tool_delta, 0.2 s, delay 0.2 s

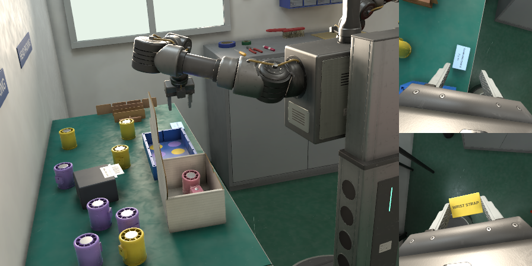R 514 504 1810, -23 91 35, 84 0 55, 68. L -120 583 1689, -8 92 39, 98 -1 21, 68. Base. Camera 697, -3 39 92, 100 7 0

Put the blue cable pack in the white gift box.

R500501500500500500498 L505485509501500499500 B500500500
